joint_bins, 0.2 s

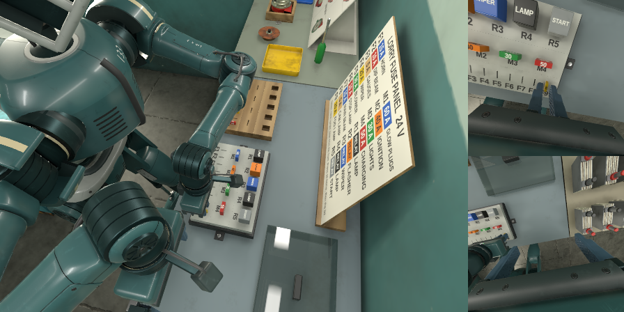R joints 107 73 -77 119 -70 112 -129, 342 -318 251, 1 0 -100, 0 -100 0, 110. L joints 78 -6 -86 94 -101 96 -82, 324 -120 59, 0 0 -100, -2 -100 0, 14. Torso joints 368. Base. Camera 473 -401 726, -13 55 -82, 98 21 -2

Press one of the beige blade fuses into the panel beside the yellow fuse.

128 128 128 128 128 128 128 255 128 143 137 146 131 137 129 32 128 128 128 128
